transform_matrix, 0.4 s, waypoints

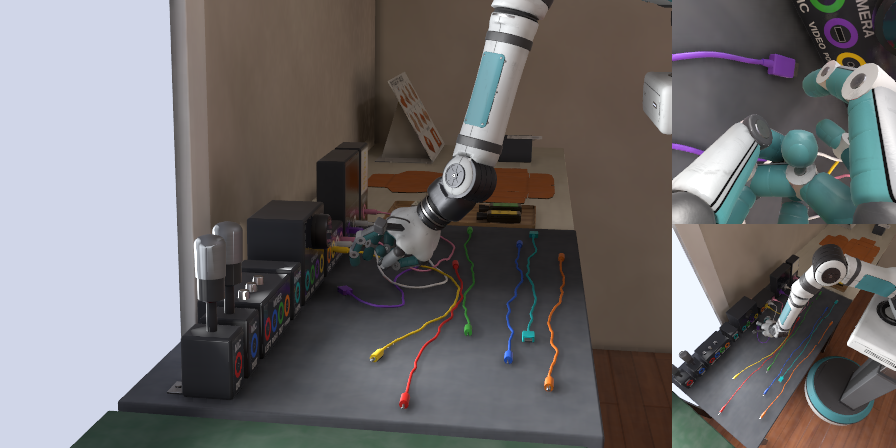R 634 213 43, 66 -24 -71, -12 -97 22, 39, tips 0 22 116, 35 -11 147, 22 30 147, 19 -14 93, 24 8 72. Base. Camera 359 1984 519, 19 -96 -21, -98 -19 0
matrix: 0.739 -0.120 0.662 0.634 0.060 -0.968 -0.242 0.213 0.670 0.219 -0.709 0.043; gripper: 0.039; thumb: 0.000 0.022 0.116; index: 0.035 -0.011 0.147; middle: 0.022 0.030 0.147; ring: 0.019 -0.014 0.093; little: 0.024 0.008 0.072
base: 0.000 0.000 0.000

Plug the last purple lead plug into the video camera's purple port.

matrix: 0.727 -0.288 0.623 0.641 -0.060 -0.931 -0.361 0.223 0.684 0.225 -0.694 0.036; gripper: 0.045; thumb: 0.000 0.032 0.091; ring: 0.012 -0.017 0.093; little: 0.021 0.007 0.093
